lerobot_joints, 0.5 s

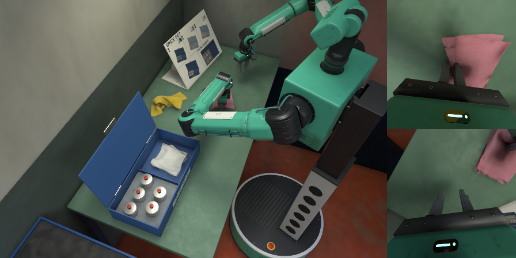R joints 98 45 -122 105 -91 63 -106, 553 -249 978, -1 0 -100, 26 96 0, 38. L joints 61 15 -91 89 -120 78 119, 529 -29 864, 5 -6 -100, 66 -75 8, 11. Torso joints 762. Base. Camera -140 946 2135, 42 -46 -78, -75 -66 -1
{"right_j1.pos": 98.2, "right_j2.pos": 45.1, "right_j3.pos": -121.9, "right_j4.pos": 105.3, "right_j5.pos": -90.7, "right_j6.pos": 63.4, "right_j7.pos": -106.1, "right_grip.pos": 34, "left_j1.pos": 61.4, "left_j2.pos": 15.0, "left_j3.pos": -90.8, "left_j4.pos": 89.5, "left_j5.pos": -120.2, "left_j6.pos": 77.9, "left_j7.pos": 118.7, "left_grip.pos": 10, "t1.pos": 762.4, "forward.pos": 0.0, "left.pos": 0.0, "turn_left.pos": 0.0}

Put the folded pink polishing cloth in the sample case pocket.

{"right_j1.pos": 98.2, "right_j2.pos": 45.1, "right_j3.pos": -121.9, "right_j4.pos": 105.3, "right_j5.pos": -90.7, "right_j6.pos": 63.4, "right_j7.pos": -106.1, "right_grip.pos": 34, "left_j1.pos": 61.3, "left_j2.pos": 14.6, "left_j3.pos": -90.9, "left_j4.pos": 88.8, "left_j5.pos": -120.2, "left_j6.pos": 77.8, "left_j7.pos": 118.5, "left_grip.pos": 5, "t1.pos": 762.2, "forward.pos": 0.0, "left.pos": 0.0, "turn_left.pos": 0.0}
